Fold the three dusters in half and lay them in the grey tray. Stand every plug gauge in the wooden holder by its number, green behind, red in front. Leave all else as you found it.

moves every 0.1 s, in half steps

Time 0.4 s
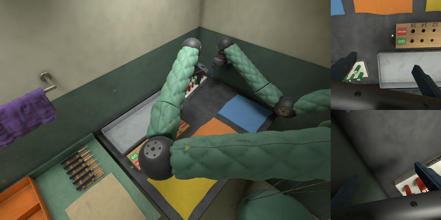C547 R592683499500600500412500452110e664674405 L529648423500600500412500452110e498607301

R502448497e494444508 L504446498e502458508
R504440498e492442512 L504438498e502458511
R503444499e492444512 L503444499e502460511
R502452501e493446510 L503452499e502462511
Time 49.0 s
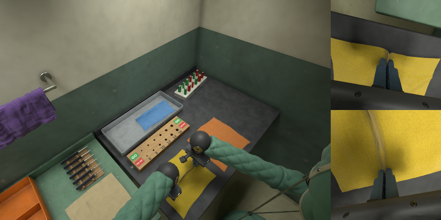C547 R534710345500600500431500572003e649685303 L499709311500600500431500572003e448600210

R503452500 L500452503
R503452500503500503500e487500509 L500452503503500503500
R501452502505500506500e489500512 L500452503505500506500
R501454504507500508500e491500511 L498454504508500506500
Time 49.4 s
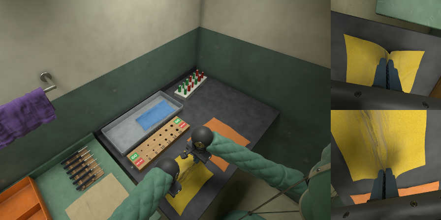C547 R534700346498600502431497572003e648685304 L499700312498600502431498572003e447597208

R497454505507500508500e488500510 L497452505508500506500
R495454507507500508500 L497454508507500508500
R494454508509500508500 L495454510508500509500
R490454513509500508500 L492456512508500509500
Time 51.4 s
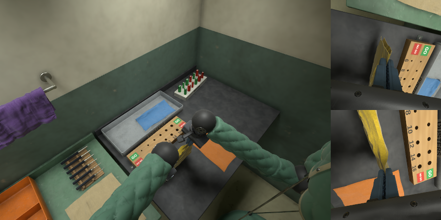C547 R525677356483597518433475570003e640684313 L489677323483597518433475570003e445588206

hold
hold
R478496530 L478496530
R454496560499500498500 L453494559
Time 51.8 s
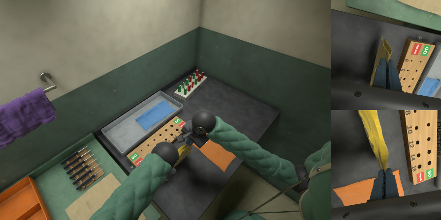C547 R523677358483597518433475570003e639684314 L488677324483597518433475570003e445588207

R439494576e427486568 L439494576499500498500
R444496572e439486579 L441496572
R447494570500500500500e441484572 L445494568
R451494563e439482552 L451494563500500500500
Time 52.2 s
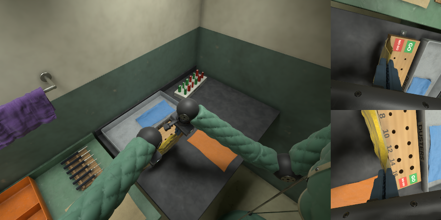C547 R511677373484597517433477570003e626682327 L475677339484597517433477570003e443588216

R450492559498500501500e438478548 L452490560
R452494557e447476561 L452494557
R453496556499500498500e451474563 L452496555500500500500
R455498555e449474554 L453498556
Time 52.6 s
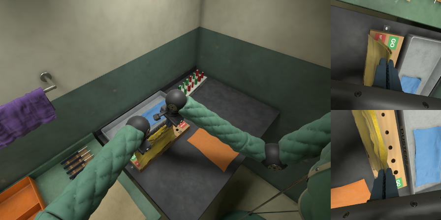C547 R500677385485597516433478571003e617678338 L465676351485597517433478571003e442587225

R455498552e447474543 L454496553497500500500
R458498549498500501500 L457498548
R458500547497500500500 L458500547499500498500
R461508544497500497500 L461508544499500498500e501502550
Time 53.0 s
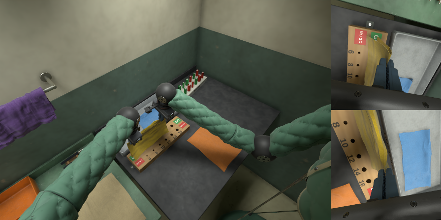C547 R492677394485598515433479571003e607673345 L456677360486598515433479571003e442588234

R463514540497500497500 L463512540497500497500e502504551
R466516540 L465516539
R468518536497500500500 L469520537497500497500
R471518533497500497500 L471520533496500498500
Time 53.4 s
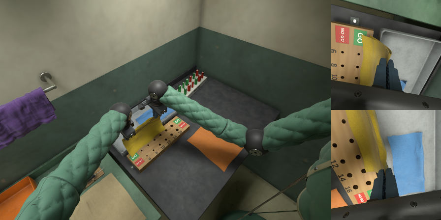C547 R483681404487598513432482571003e600669350 L447681370488598513432483571003e442588242

R472520532497500497500 L474520531496500498500
R475522529497500497500 L474520528496500498500
R478524527496500498500e466472532 L478522527497500497500
R478524527495500497500 L478524527497500497500
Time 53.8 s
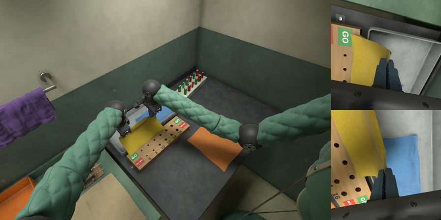C547 R477686410490599510432486572003e595664354 L441686376491599510432487572003e444591250

R480526525496500495500 L480526525497500497500
R478526524497498497500 L478528524495498497500
R480528523497498497500 L480528523
R481528524496500498500 L480528523497500497500
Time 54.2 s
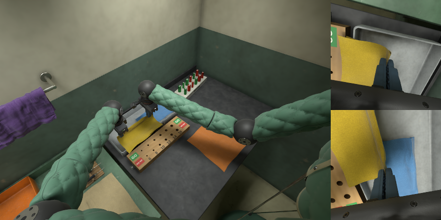C547 R472693415493599507431490572003e590660358 L436692381493600507431490572003e446594258

R480530523496502498500 L480530523497500497500
R480530523497500497500 L480530523496500498500
R481530521497500497500 L483530523496500498500e523520560
R481526521497500497500 L481526521497500497500
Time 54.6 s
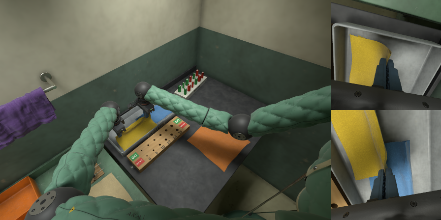C547 R467700420496600505431494572003e584655362 L432700386496600504431494572003e449598266

R481524521 L480524523
R481520521497500500500 L481522521499500498500
R484520522 L483518523
R483516523499500498500 L483516520497500500500
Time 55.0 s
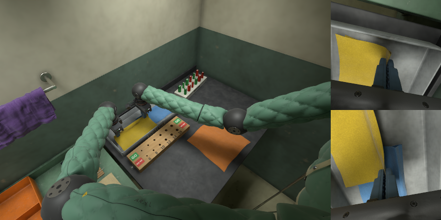C547 R463705425497600503431496573003e579649365 L427705391498600503431496572003e452601273

R483514520 L484514519
R484510519 L486512517
R492506509 L491506511500500500500
hold
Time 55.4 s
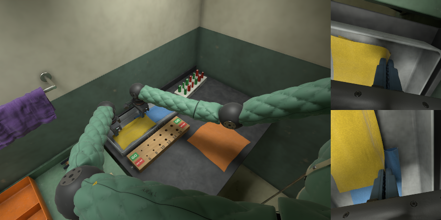C547 R459709428498600503431497572003e574644368 L424708394498600502431497572003e455603279

hold
R504496499 L504494499
hold
hold
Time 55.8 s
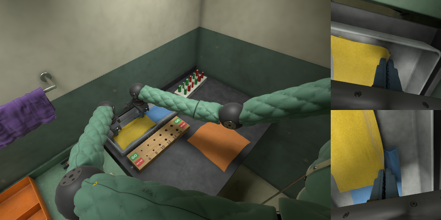C547 R459708428498600503431496572003e574644368 L424708394498600502431497572003e455603279

hold
L503494500
hold
hold
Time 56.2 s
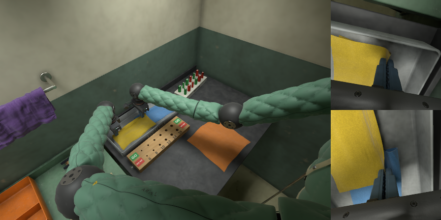C547 R459709428498600503431496572003e574644368 L424708394498600502431497572003e455602279

hold
R501496502500500500537 L501496502500500500538
R498496504 L498496504
R497496505 L497496505
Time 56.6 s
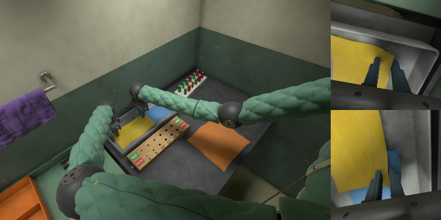C547 R459708429498600503431496572015e574643369 L424708395498600502431497572023e455603279

R497498505 L495496507
R497496508 L495496507
R497492508 L497494508
R497492508 L495494507
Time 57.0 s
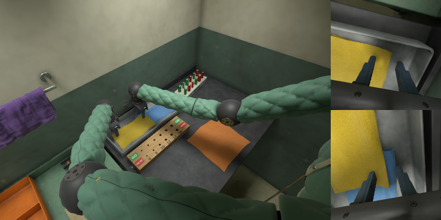C547 R457708431498600503431497572040e572641370 L422708397499600502431497572041e456603281

R497492505 L495492507
R498488504 L498486504
R500480500 L501480502
R503470500501500502500 L502470499501500502500
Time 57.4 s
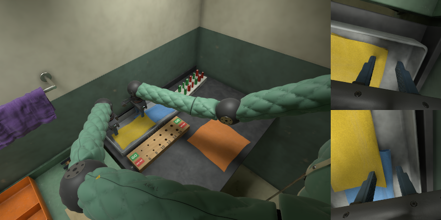C547 R456706431498600503431496572040e571639370 L421706397498600502431497572041e456602282

R504460499503500503500 L504460499503500503500e499486508
R512452495504500505500 L512450495504500505500
R521448490504500505500 L521444490505500506500
R534444484504500505500e524522500 L532442483505500506500
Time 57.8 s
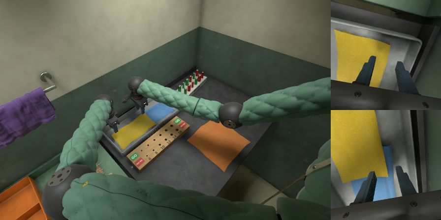C547 R459697430495600505431493572040e575644369 L423696396495600506431492572041e452597277

R538442480504500505500 L537440481504500505500
R529460488504500505500 L528458486503500503500
R512482495501500502500
hold
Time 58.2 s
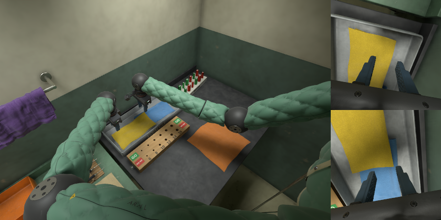C547 R463690428493599507432490572040e581650367 L428690394493599507431490572041e448593270

hold
hold
hold
R506492498
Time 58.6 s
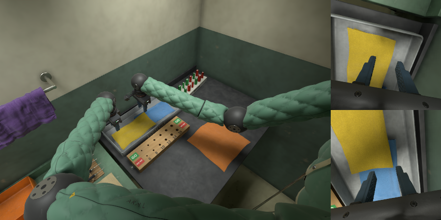C547 R463691428493599507432490572040e581650367 L427690394493600507431490572041e448594270

R506492498 L505492496
hold
hold
hold
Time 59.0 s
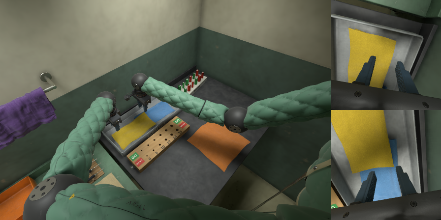C547 R463690428493599507432490572040e581650367 L427690394493599507431490572041e448593270

R543492492500500500510 L544494493500500500510
R586486484 L588488485e500504497
R615486480 L615486480e499504493
R613484481 L612484480
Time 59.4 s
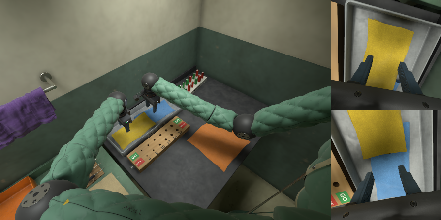C547 R479688424493599508431489572050e592659364 L444688391493599508431490572051e447593266

R613492481 L612492480
R608496481 L606496482
R606498482e575538488 L606498482
R609498483e577536489 L608498481
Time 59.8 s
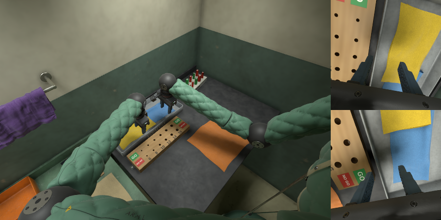C547 R500687421493599508432489572050e609670359 L466688387493599508431490572051e447595264

R612498483e579532487 L608498481499500498500
R612500480499500498500e576530484 L611500481
R612504483497500497500e576526484 L612502483497500497500
R613508484e578526483 L613506484
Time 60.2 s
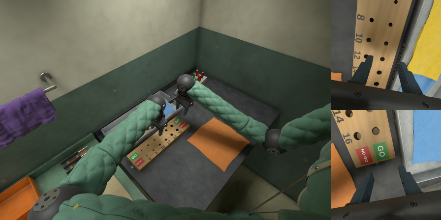C547 R523688417493600507431491572050e627677355 L488688383494600506431491572051e449598265

R612510486497500497500e578522483 L610508487497500497500
R613514484497500497500e582520482 L610512484
R610514484497500497500e581516480 L609514483
R609516483497500497500e583512476 L609518480497500497500e524530534
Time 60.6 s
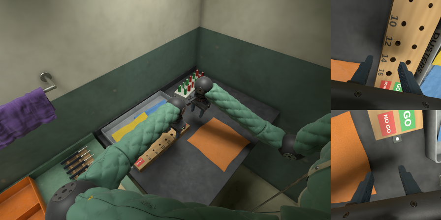C547 R545691414495600505431493572050e646682349 L510691380495600506431493572051e452604270

R605518475e581510472 L607518477
R601518473497500497500e580508470 L600516475496500498500
R599522468497500497500e579506466 L599522468
R596524465497500497500e579502463 L596522465497502497500
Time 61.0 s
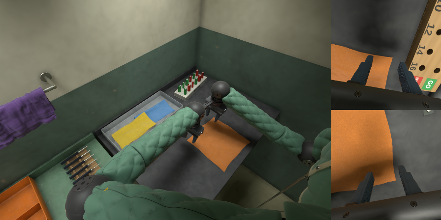C547 R566695408496600504431495572050e665684341 L531696374496600503431495572051e457610276

R592528457496500495500e578500459 L591528458496500495500
R594532453496500495500e580498455 L591532456496500495500
R593536452496500495500e580494449 L589536453496500495500
R586536450496500495500e576490450 L584536454
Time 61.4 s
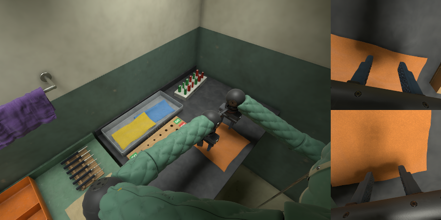C547 R583702400499600501431498572050e683683331 L547702367499600501431499572051e463618278

R553524467 L553524470499500498500
R521508487
hold
hold
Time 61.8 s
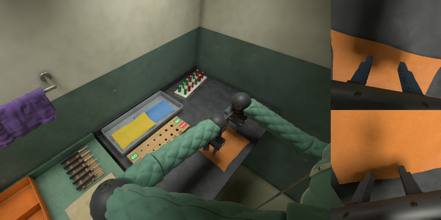C547 R590705396500600500431500572050e690682326 L554705363500600500431500572051e465622278

hold
L502496496
R502498496
R499498496 L500498494
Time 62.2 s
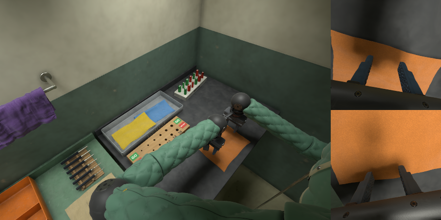C547 R589705396500600500431500572050e690682326 L554705363500600500431500572051e465622278

hold
R499498498
hold
hold
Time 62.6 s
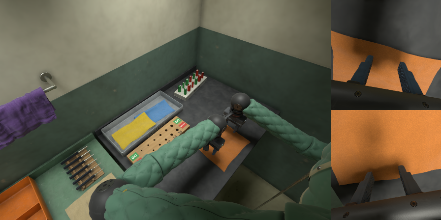C547 R589705396500600500431500572050e690682326 L553705363500600500431500572051e465622278

R502518499 L497516500
R502536499 L494534500
R500536497 L494534500
R499520498 L497520500
